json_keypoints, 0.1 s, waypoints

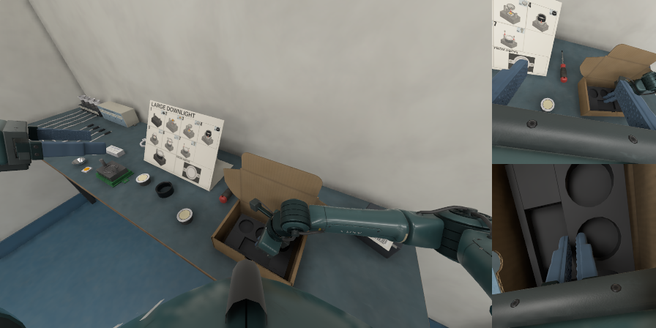R 356 -44 839, 15 31 -94, 89 -45 0, 8. L 393 303 1187, 63 -63 -44, -63 -76 18, 110. Base. Head 0 41. Camera 113 0 1375, 75 0 -66, 0 -100 0
{"right": {"points": [338.3, -80.9, 951.5, 343.6, -38.0, 838.7, 368.6, -50.5, 838.6]}, "left": {"points": [317.4, 379.6, 1240.4, 352.6, 254.3, 1199.1, 434.4, 352.5, 1175.6]}, "base": [0.0, 0.0, 0.000], "head": [0.001, 0.721]}

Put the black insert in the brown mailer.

{"right": {"points": [338.2, -80.8, 938.9, 337.4, -34.8, 826.1, 374.9, -53.6, 826.0]}, "left": {"points": [317.4, 379.5, 1240.2, 352.6, 254.3, 1198.9, 434.5, 352.5, 1175.4]}, "base": [0.2, -0.2, 0.000], "head": [0.000, 0.719]}
